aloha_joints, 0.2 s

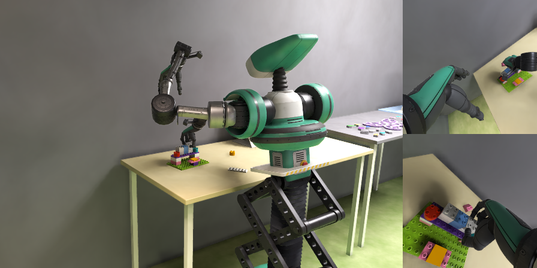R joints 69 -1 -61 64 21 -75 48, 632 83 827, 0 -3 -100, 99 12 0, 16, tips 17 25 107, 18 67 108, 7 45 63, -10 43 56, -22 42 51. L joints 98 60 -45 110 76 -105 41, 488 263 1164, 0 0 -100, -100 0 0, 96, tips 15 12 123, 21 -106 124, 4 -106 125, -13 -107 122, -28 -104 102. Torso joints 202. Base. Camera -1095 1210 1428, 79 -56 -25, -57 -82 2
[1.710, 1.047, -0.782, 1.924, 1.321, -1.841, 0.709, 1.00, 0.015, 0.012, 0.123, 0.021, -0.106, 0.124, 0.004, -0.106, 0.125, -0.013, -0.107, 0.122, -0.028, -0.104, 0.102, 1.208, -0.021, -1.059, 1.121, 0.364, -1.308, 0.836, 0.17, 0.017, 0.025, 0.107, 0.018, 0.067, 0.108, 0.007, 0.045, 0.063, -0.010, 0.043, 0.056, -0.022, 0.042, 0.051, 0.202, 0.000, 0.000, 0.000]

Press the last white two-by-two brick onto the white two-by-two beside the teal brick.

[1.710, 1.045, -0.783, 1.920, 1.319, -1.840, 0.707, 1.00, 0.015, 0.012, 0.123, 0.021, -0.106, 0.124, 0.004, -0.106, 0.125, -0.013, -0.107, 0.122, -0.028, -0.104, 0.102, 1.201, -0.024, -1.063, 1.101, 0.361, -1.291, 0.834, 0.01, 0.018, 0.037, 0.102, 0.020, 0.053, 0.101, 0.007, 0.045, 0.063, -0.010, 0.043, 0.056, -0.022, 0.042, 0.051, 0.202, 0.000, 0.000, 0.000]
